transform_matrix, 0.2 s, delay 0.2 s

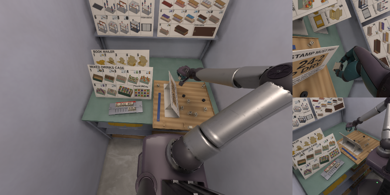R 612 -88 224, 32 -19 -93, 80 58 16, 9, tips 15 30 124, 16 63 126, 7 45 62, -10 43 55, -22 42 50. Base. Head 3 57. Camera 12 155 842, 54 3 -84, 5 -100 0
matrix: -0.512 0.795 0.323 0.612 0.789 0.585 -0.188 -0.088 -0.338 0.159 -0.927 0.224; gripper: 0.009; thumb: 0.015 0.030 0.124; index: 0.016 0.063 0.126; middle: 0.007 0.045 0.062; ring: -0.010 0.043 0.055; little: -0.022 0.042 0.050
base: 0.000 0.000 0.000
head: 0.048 1.001

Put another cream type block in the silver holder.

matrix: -0.341 0.886 0.314 0.546 0.875 0.421 -0.239 0.013 -0.345 0.193 -0.919 0.243; gripper: 0.000; thumb: 0.017 0.046 0.119; index: 0.018 0.045 0.120; ring: -0.010 0.044 0.055
